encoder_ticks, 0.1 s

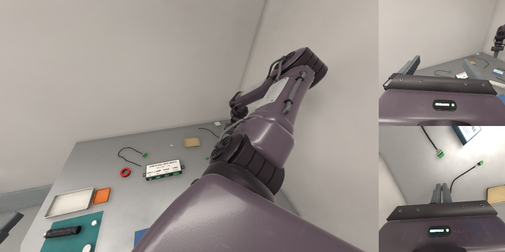R joints 27 113 -85 87 -43 33 131, 130 -633 99, -8 21 -97, 84 54 5, 4. L joints 12 71 -13 131 -21 17 -116, 462 82 425, 41 -91 -7, -90 -39 -18, 110. Torso joints 812. Base. Camera 95 -72 708, 37 -62 -69, -86 -52 0
2356,3333,1079,3041,1563,2427,3536,4,2184,2859,1902,3540,1811,2246,725,110,812,0,0,2048

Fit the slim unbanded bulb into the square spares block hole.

2358,3302,1115,2974,1575,2395,3524,7,2183,2860,1902,3540,1811,2247,725,110,812,0,0,2048
